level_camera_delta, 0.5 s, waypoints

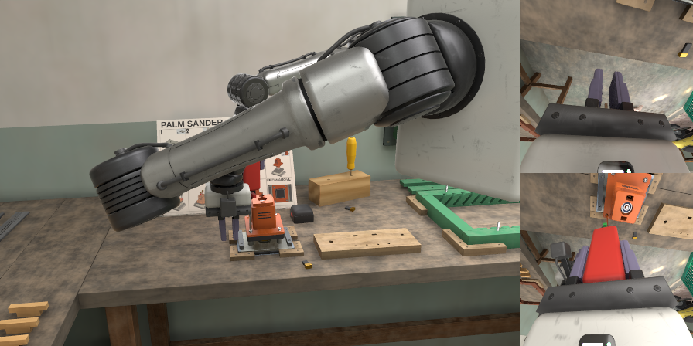R -34 328 1026, -2 100 1, 91 1 41, 42. L -78 445 907, 0 100 0, 100 0 10, 15. Base. Camera 564, -1 32 95, 100 2 0

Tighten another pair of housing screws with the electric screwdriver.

R501506500501499499490 L500500500 B500500499
